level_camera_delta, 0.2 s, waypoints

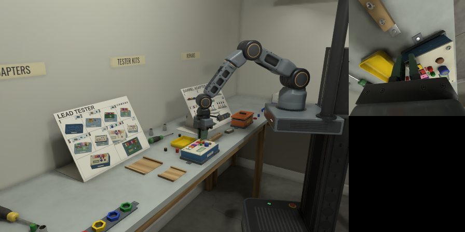R 144 479 1268, -1 100 -4, 57 -2 -82, 13. Base. Camera 540, 0 28 96, 100 1 0

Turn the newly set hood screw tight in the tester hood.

R490500505502395504500 B500500500
